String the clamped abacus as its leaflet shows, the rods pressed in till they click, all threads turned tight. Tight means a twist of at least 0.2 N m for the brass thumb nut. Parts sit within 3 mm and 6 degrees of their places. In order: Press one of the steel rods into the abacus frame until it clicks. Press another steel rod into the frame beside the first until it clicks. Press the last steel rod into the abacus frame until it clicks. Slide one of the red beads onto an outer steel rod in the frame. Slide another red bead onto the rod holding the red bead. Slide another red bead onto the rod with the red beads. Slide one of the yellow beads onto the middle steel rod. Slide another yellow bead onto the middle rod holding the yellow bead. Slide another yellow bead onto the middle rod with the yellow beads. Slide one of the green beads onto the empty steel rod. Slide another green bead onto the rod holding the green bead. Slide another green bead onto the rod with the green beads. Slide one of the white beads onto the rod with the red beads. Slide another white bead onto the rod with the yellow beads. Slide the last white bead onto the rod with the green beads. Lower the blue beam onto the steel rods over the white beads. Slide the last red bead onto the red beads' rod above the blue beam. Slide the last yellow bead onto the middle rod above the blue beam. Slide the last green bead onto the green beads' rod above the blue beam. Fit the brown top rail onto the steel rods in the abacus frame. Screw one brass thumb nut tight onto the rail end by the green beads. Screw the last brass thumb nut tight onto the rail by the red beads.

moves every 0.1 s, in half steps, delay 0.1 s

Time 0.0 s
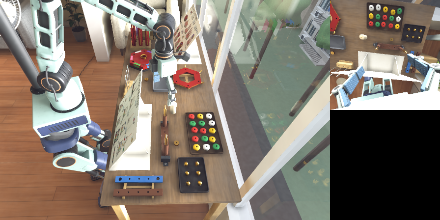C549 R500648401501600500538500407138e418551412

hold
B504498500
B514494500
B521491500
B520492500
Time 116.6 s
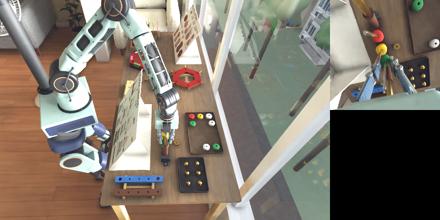C549 R504710383500600501600500501033e464576427

R500504502500502500509
hold
hold
hold
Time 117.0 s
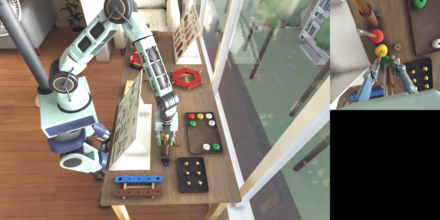C549 R504711383501600501600499500042e464576427

hold
R500482500
R500460500
R500432500e464468513
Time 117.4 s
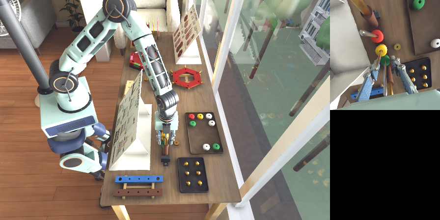C549 R504708383501600501600499500042e463575427

R502410500e450460515
R502394500e441456512
R502396502e445460508
R510410510e455470508
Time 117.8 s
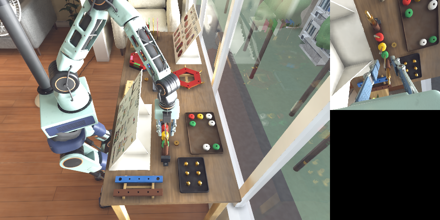C549 R504685383501600501600499500042e450564430

R524430522e472484511
R544468543e502506522
R563504560e528526532
R571532569e543540535
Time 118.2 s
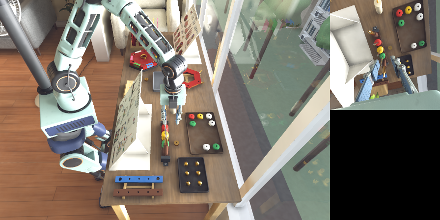C549 R513677392501600501600499500042e449565434

R569546567e547546534
R564556564
R564562562
R561564556500500498500
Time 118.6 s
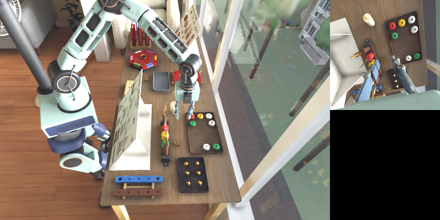C549 R528688406500600501600500500042e460576441

R556566555
R554574553e543566525
R549576548
R535566534
